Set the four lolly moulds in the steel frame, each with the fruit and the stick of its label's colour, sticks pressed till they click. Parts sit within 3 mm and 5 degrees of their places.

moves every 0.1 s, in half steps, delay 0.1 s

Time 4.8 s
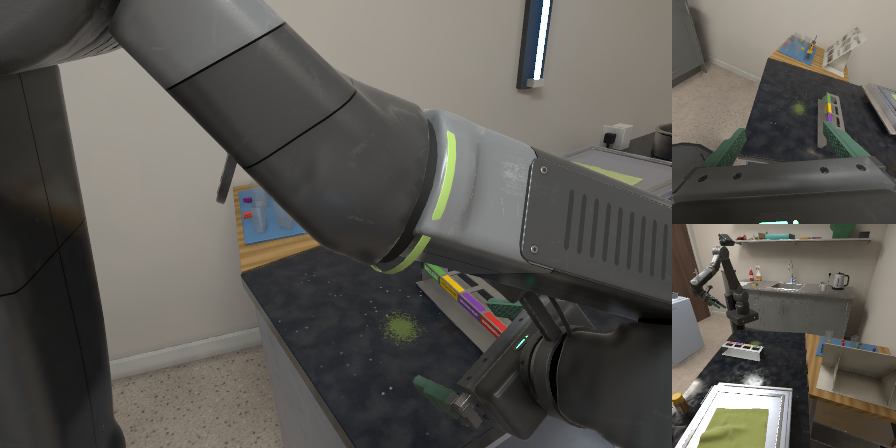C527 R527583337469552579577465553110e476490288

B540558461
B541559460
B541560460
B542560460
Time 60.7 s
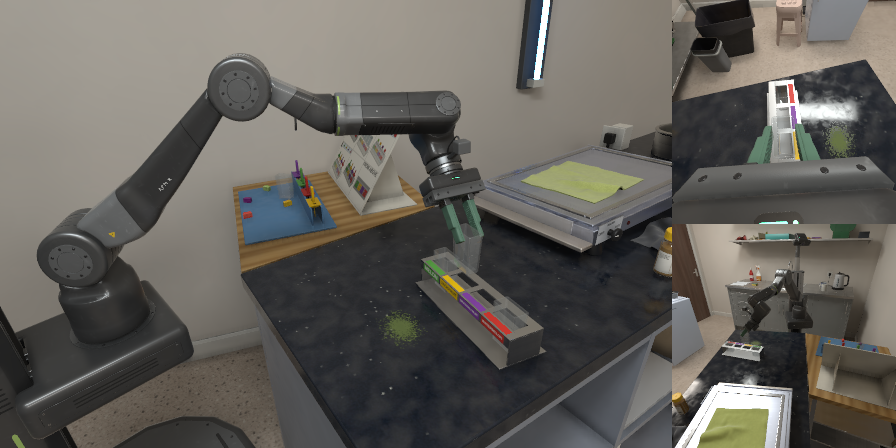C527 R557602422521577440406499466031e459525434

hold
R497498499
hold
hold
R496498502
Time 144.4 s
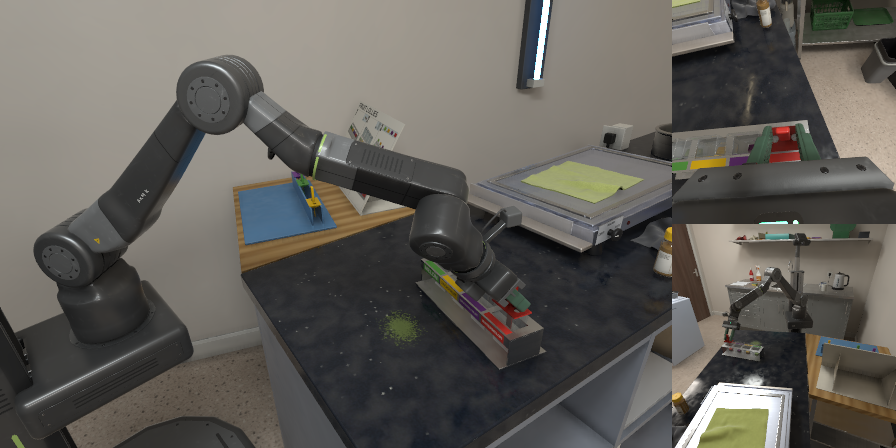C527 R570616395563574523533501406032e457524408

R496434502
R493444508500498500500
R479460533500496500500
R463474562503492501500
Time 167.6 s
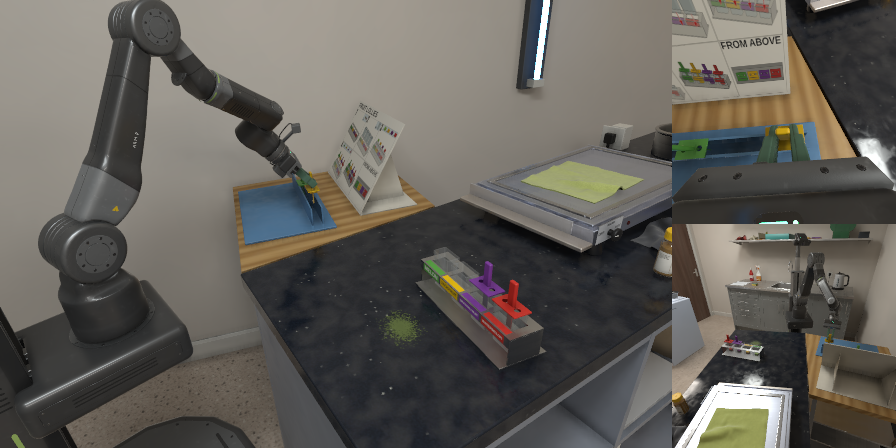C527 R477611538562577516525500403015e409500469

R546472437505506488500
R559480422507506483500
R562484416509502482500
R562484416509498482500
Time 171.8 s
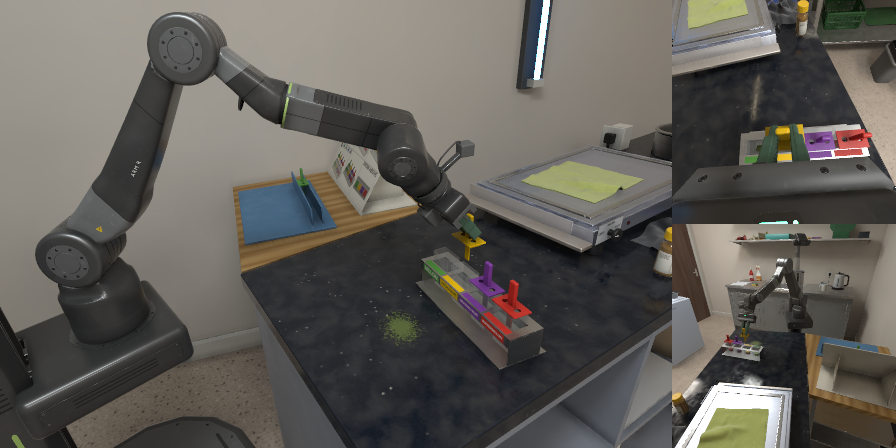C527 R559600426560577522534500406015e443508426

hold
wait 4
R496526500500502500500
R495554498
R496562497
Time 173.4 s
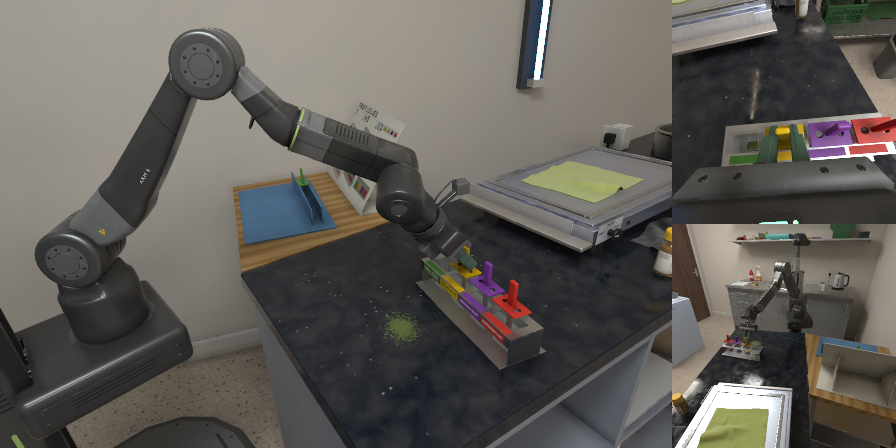C527 R559617426561577521533500406015e450515425

hold
hold
R498508501
R498502501500500500517
R498500501
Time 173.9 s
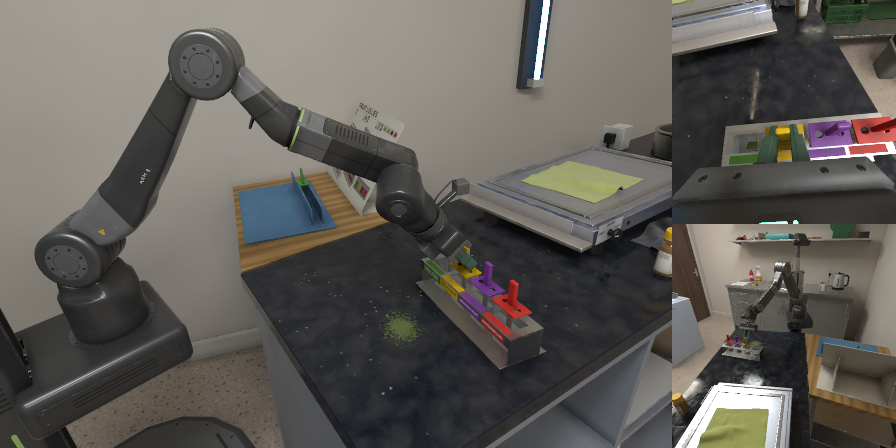C527 R559617426561577522533500406015e450515425

hold
hold
R498490501
R496466500
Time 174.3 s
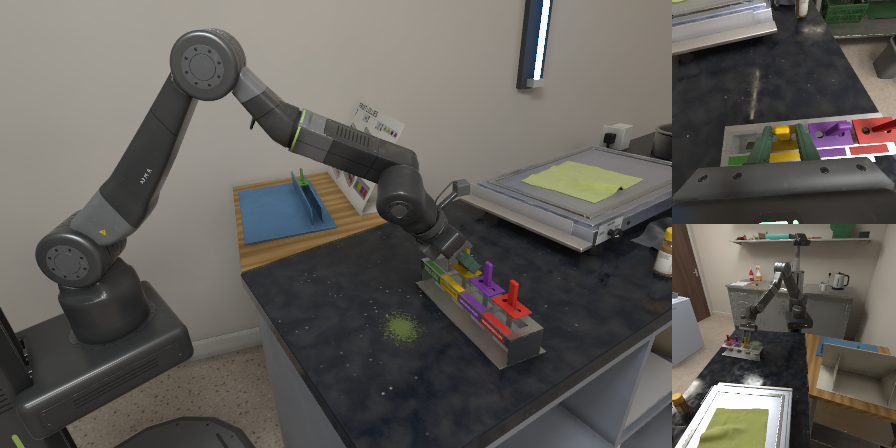C527 R559617426561577522533500406032e450515425

R496442500500500500504
R496438502
R495446507
R480460531502496499500
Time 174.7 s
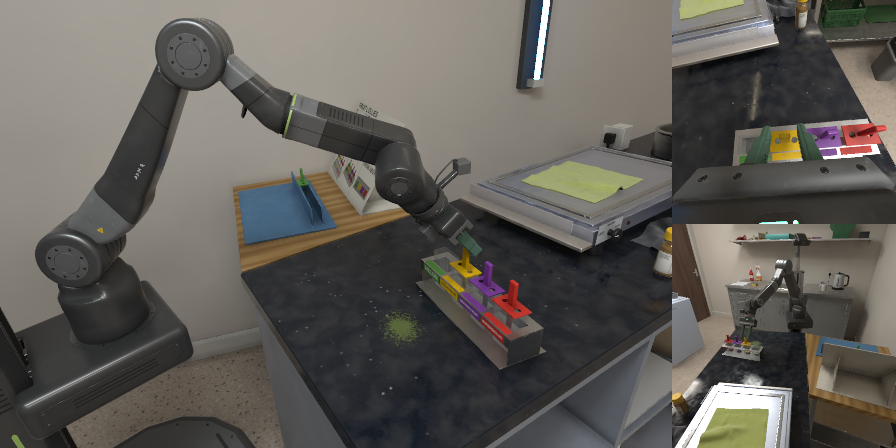C527 R558606426561577522533500406036e446511426

R464472557504492498500
R452486577505490497500
R444496588509490495500
R441500594516490492500
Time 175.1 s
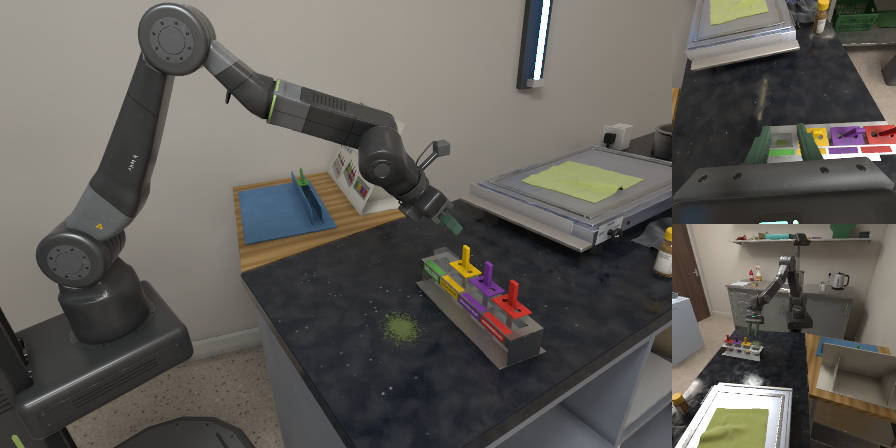C527 R551602440560575528539503408036e439505429

R442498596520492487500
R443498593519496485500
R444496592517500485500
R444498592512502485500
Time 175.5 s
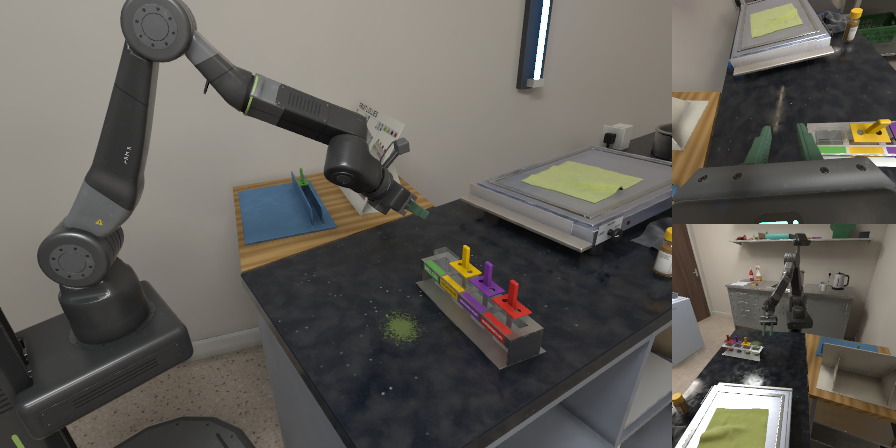C527 R538602460566564539543511410036e431500434

R445498589509506486500
R444500588503510489500
R446500582498512492500
R460502557495508496500
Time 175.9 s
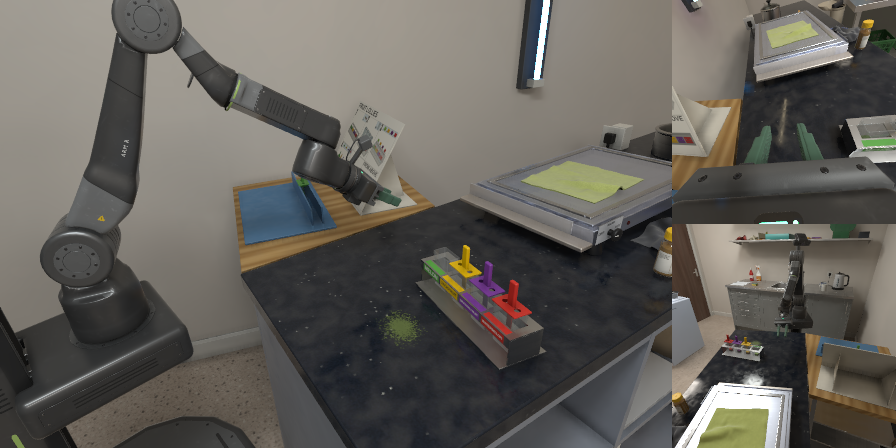C527 R527602480574556537539510408036e425497440

R476500533497504499500
R483500520499504498500e497498504
R486498521497504499500e501498493
R488496520
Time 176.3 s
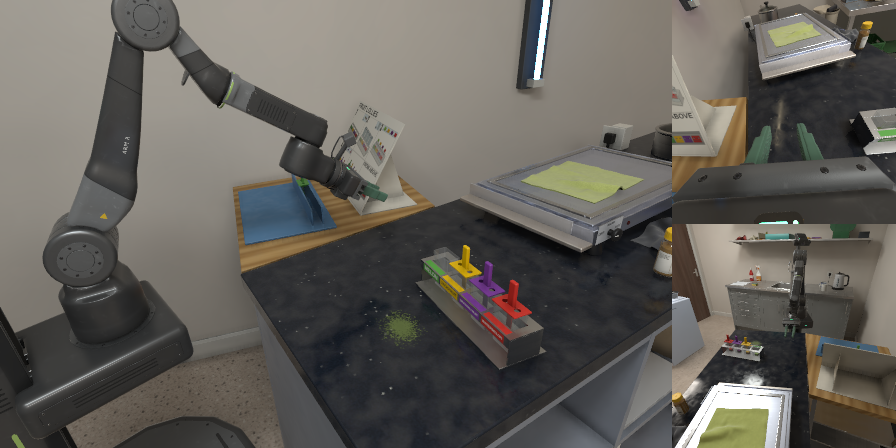C527 R521603488577555532534507406036e422497445

R486498521497502499500
R484500522497502499500
R482500523497504499500
R468500546496506500500
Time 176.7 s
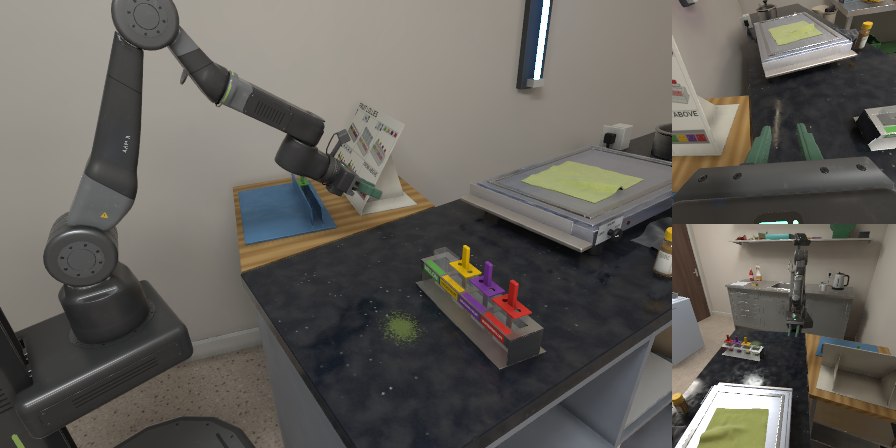C527 R519603493577556530532505406036e421496446

R452502572491508500500
R442502584489508501500
R442504587493508504500
R442504587496506505500
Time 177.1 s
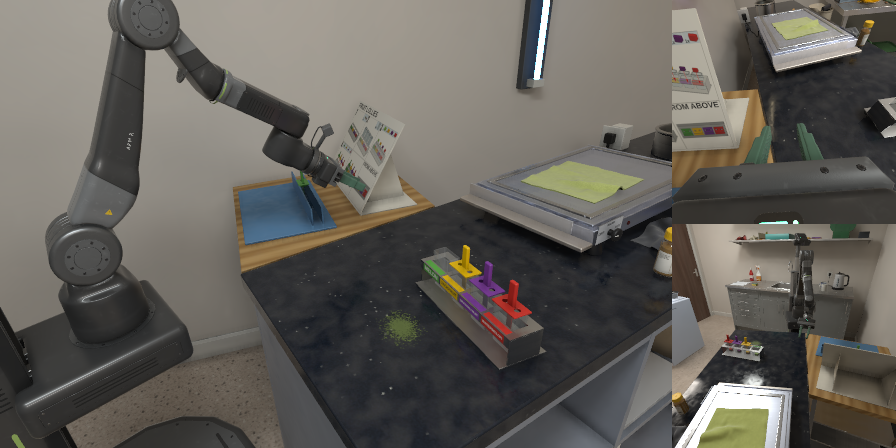C527 R508603508579558521527499404036e417497454

R442504587496504505500
R441504585496504505500
R442502587496504505500
R442504589497504506500
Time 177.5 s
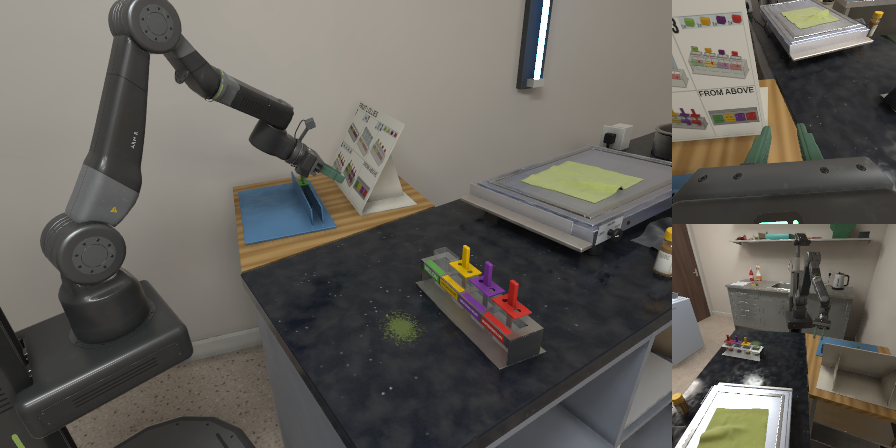C527 R496604528577561516523497403036e413499465

R442504589499504507500
R442504587499504507500
R441504585498504510500
R442506587499502512500
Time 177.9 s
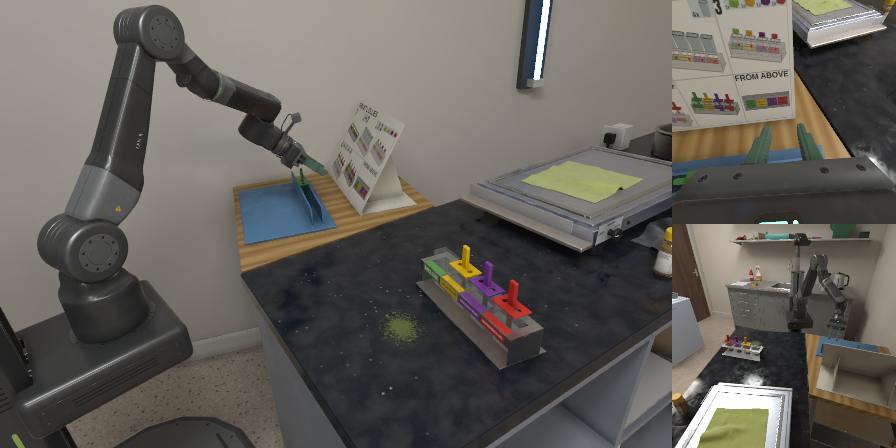C527 R483606548574566512520496402036e409503476

R443504586500502513500
R443504586500500513500
R444504583500496513500
R450504573502494508500
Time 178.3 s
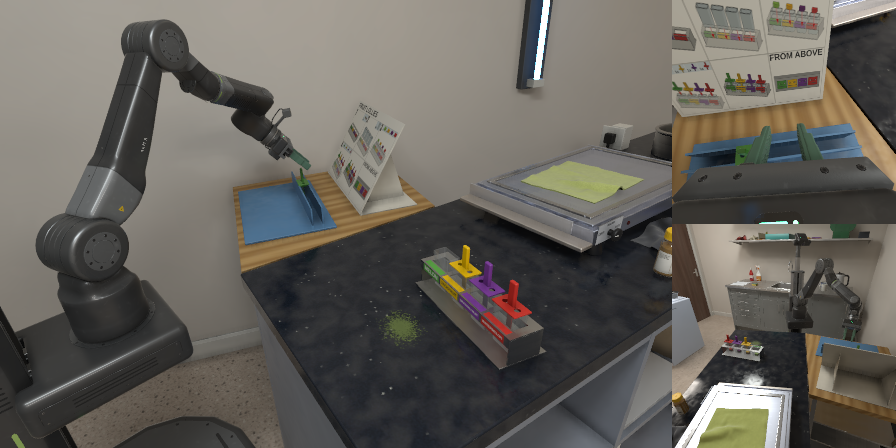C527 R470607567567573511519497402036e406509486

R460502562505492504500
R471500544504492503500
R481498528
R491498514502498499500
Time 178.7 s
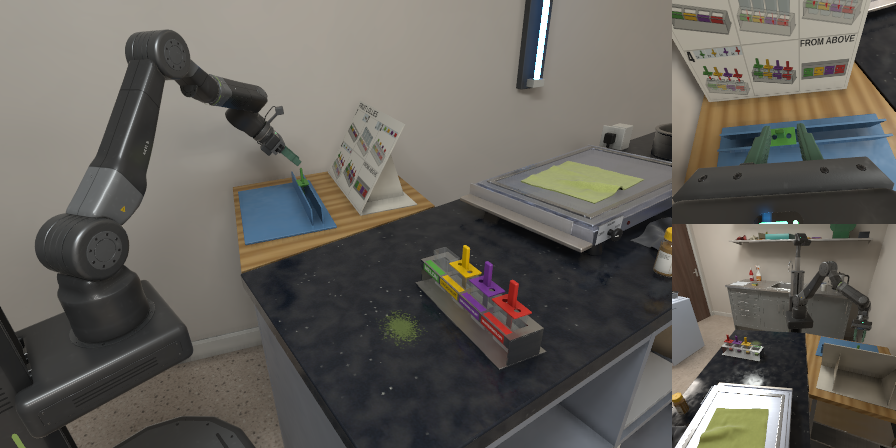C527 R462608580564575515524499403036e404514493

R497498504
hold
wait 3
R502498495
hold
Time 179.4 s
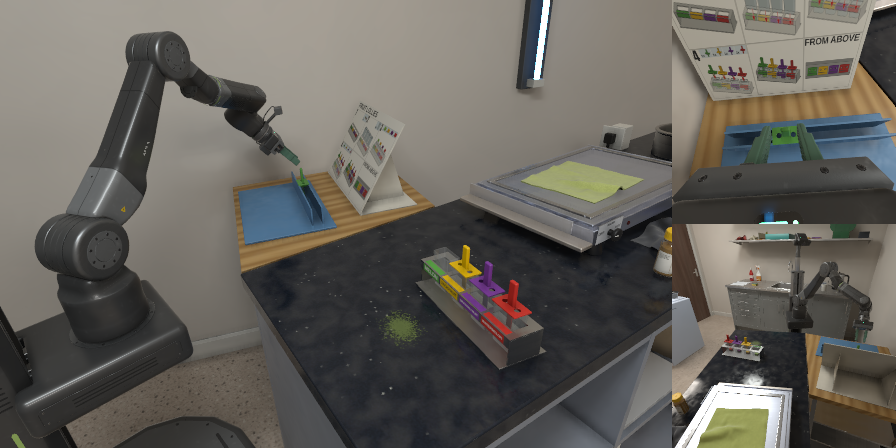C527 R461608581565575516525500403036e403515494

R502496495
hold
hold
R512526501
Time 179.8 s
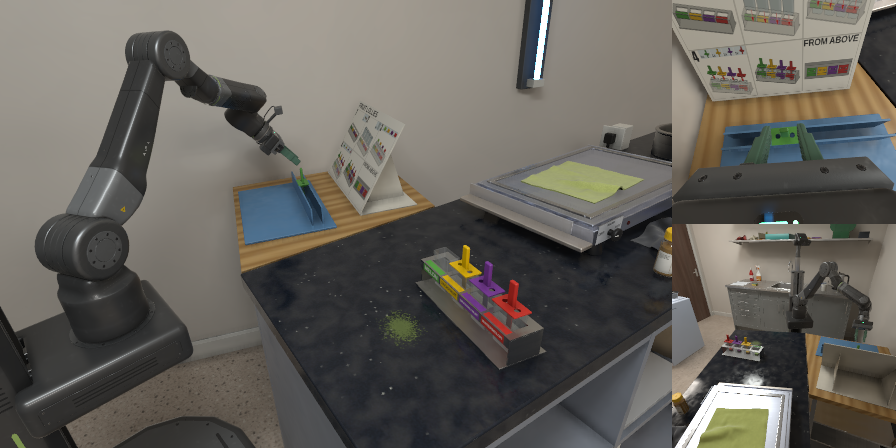C527 R462608581565575516524500403036e403514493

R522552504
R522562502501500502500
R511554499
R503542496
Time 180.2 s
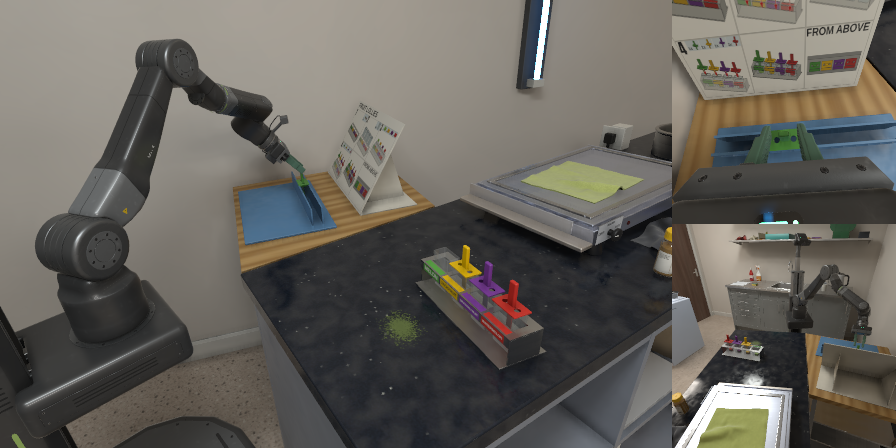C527 R465617582564575516524500403036e407519497

R501528497
R501512497
hold
hold
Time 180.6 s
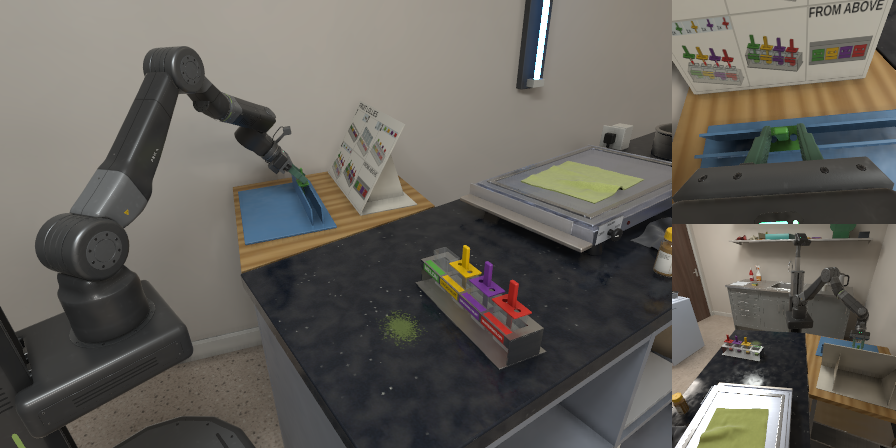C527 R466624582564575516525500403036e408523500

R499498498500500500464
hold
hold
hold
hold
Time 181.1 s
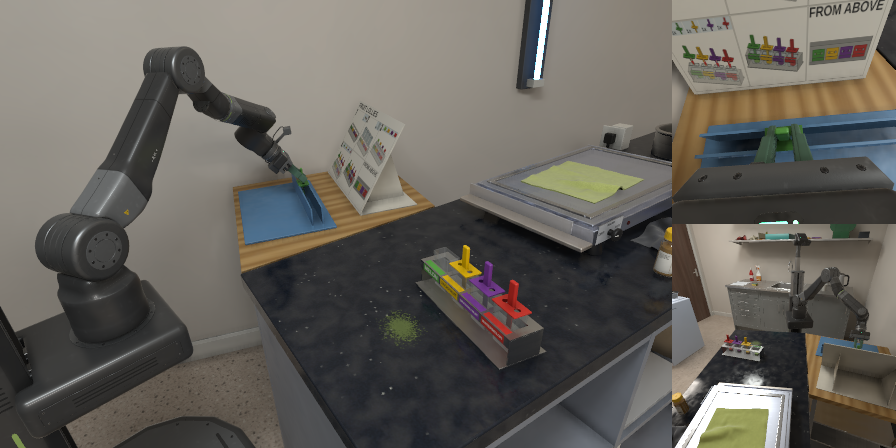C527 R466624582564575516525500403015e408523500

hold
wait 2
R501468497
R501438497
R498430496
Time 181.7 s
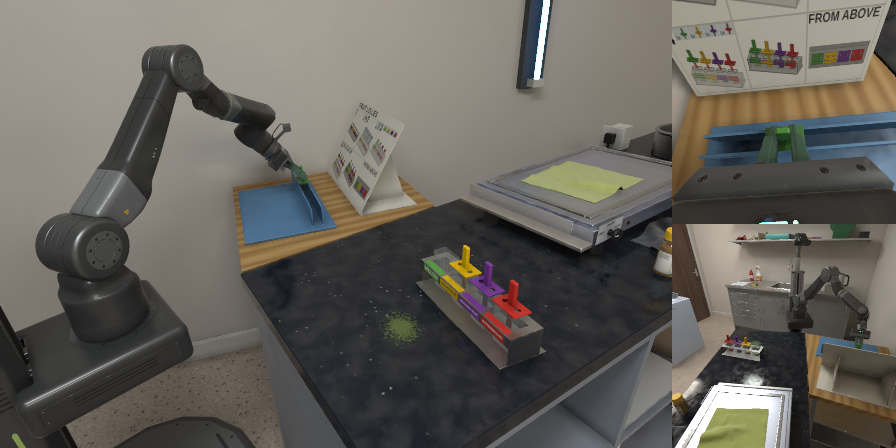C527 R466619582564575516525500403015e408522499

R501442493
R513452477501502497500
R528460454502506495500
R543472430503506492500
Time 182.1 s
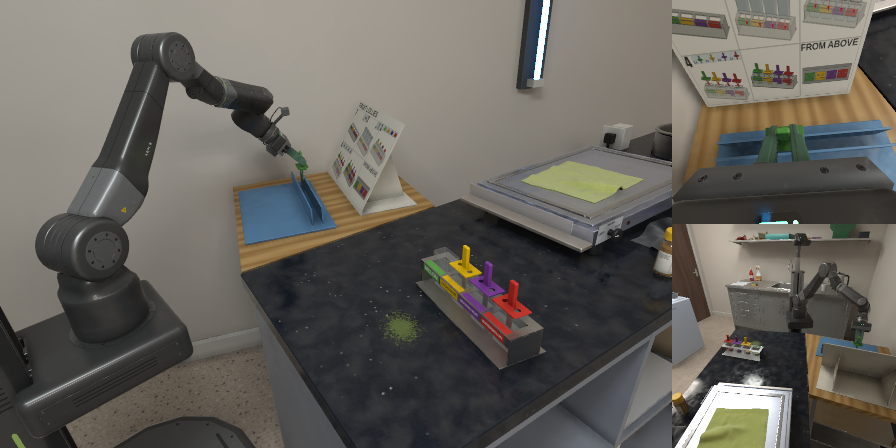C527 R468608579565574516523500403015e406515493

R554480413501506488500
R557486407502504486500
R558486409502500483500
R558486409502498486500
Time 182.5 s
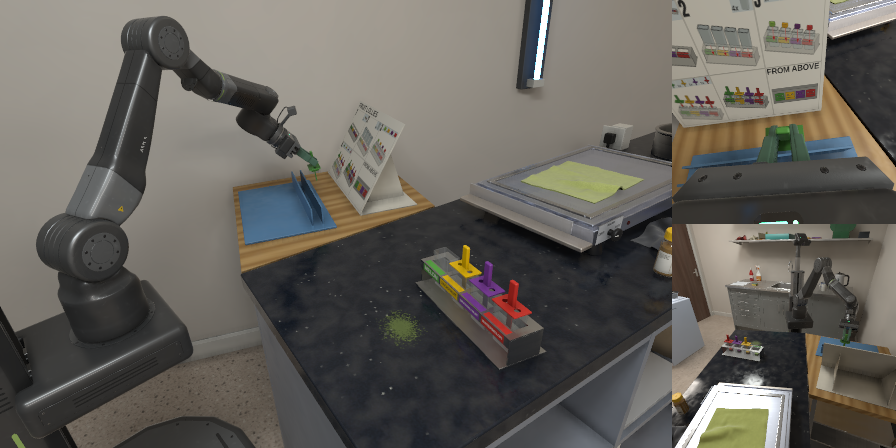C527 R479604560572568515520500402015e408508483

R557488410501496488500
R557488410502496490500
R557488410503496492500
R555488411503496492500
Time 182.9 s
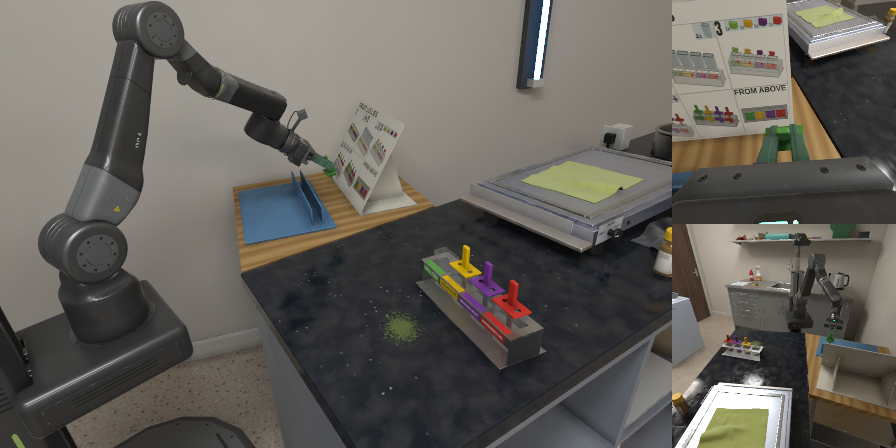C527 R492601541577561518524499403015e410502472

R555488411503496494500
R555488411504496495500
R555490411503496494500
R556488412505494493500
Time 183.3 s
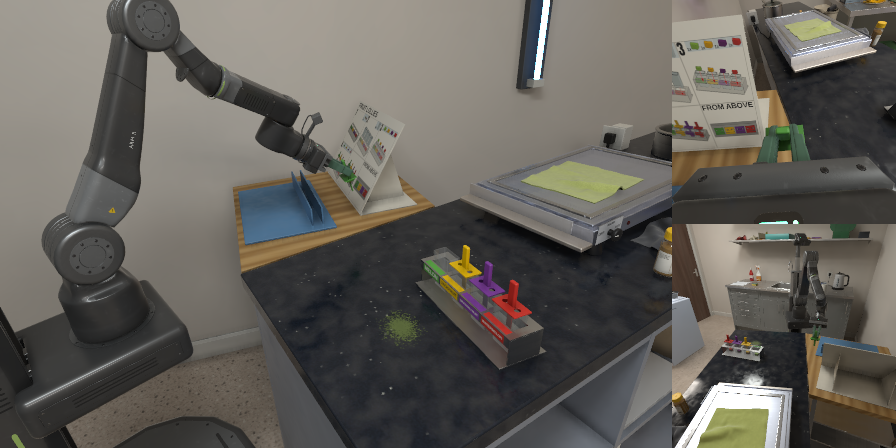C527 R505599521579557523527501404015e414498461

R554488413506494495500
R553488411510492497500
R554488413512488496500
R555488415511486499500
